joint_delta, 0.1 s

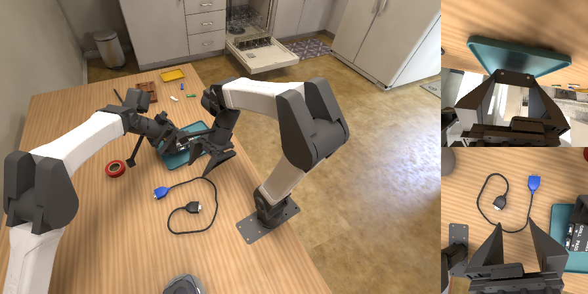R joints 4 -10 125 68 63 77, 255 -171 112, -8 46 -89, 96 26 5, 54. L joints 45 51 55 39 64 -34, 437 -148 43, 5 -67 -74, 100 6 2, 65. Camera -94 -40 641, 55 -33 -76, -51 -86 0

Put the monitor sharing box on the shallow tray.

L500512492492500500490
